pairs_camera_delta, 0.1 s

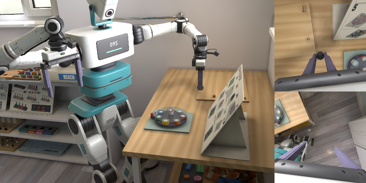R -292 -12 1201, 7 92 39, -72 32 -61, 128. L 351 -28 1638, 7 91 40, -22 40 -89, 33. Base. Camera 748, -7 -92 -40

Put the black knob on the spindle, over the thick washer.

L: position x=-35 y=+13 z=-36 rotation rx=-0.1 ry=-0.1 rz=+0.3 grip=-11 | base forward=+0 left=+0 turn_left=+0.0
